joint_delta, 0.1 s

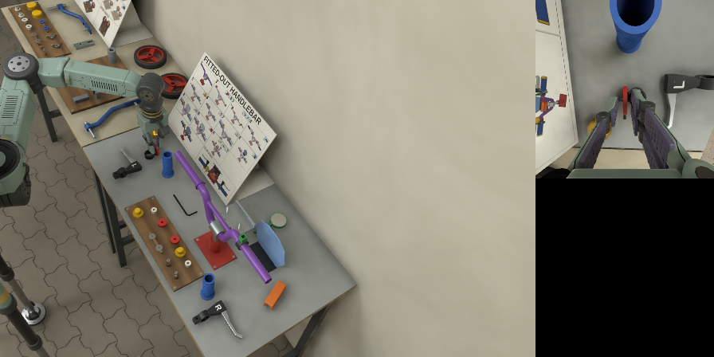R joints -67 100 85 110 79 91 44, 683 92 48, 0 0 -100, -100 -4 0, 20. Torso joints 598. Base. Camera 250 -908 1263, 44 45 -78, 82 -56 14

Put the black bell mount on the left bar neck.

R500516479492479515503503 B500500500
